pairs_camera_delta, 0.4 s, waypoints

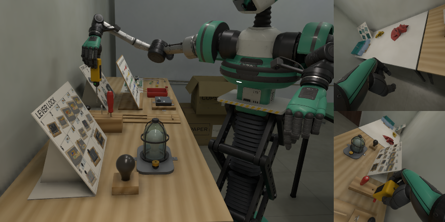R -336 -219 1215, -4 95 30, -3 30 -95, 36, tips 16 20 124, 20 72 125, 4 71 125, -12 66 121, -28 67 109. L 300 73 618, -3 95 31, 62 -22 75, 15, tips 15 -26 125, 15 -68 126, 6 -43 74, -10 -40 66, -21 -39 59. Base. Camera 488, 4 -95 -31

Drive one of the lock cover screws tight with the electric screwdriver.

R: position x=+46 y=-39 z=+107 rotation rx=-0.4 ry=+16.8 rz=+5.0 grip=-15 thumb thumb_x=+2 thumb_y=+30 thumb_z=-9 index index_x=+0 index_y=-19 index_z=-5 middle middle_x=+0 middle_y=-10 middle_z=-3 ring ring_x=+0 ring_y=-3 ring_z=-1 little little_x=+0 little_y=+0 little_z=+0 | L: position x=+1 y=+0 z=+0 grip=+1 thumb thumb_x=+0 thumb_y=+0 thumb_z=+0 index index_x=+0 index_y=+0 index_z=+0 middle middle_x=+0 middle_y=+0 middle_z=+0 ring ring_x=+0 ring_y=+0 ring_z=+0 little little_x=+0 little_y=-1 little_z=-1 | base forward=+0 left=+0 turn_left=+0.0
